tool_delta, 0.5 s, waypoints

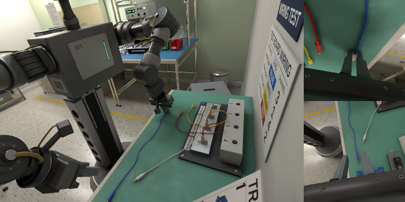R -217 336 254, 26 82 50, 89 0 -45, 30. L 3 494 698, 18 91 37, -90 0 44, 12. Base. Camera 1309, -8 52 85, 99 15 0

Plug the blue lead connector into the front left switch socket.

R500501500 L458477422473499443488 B500500500
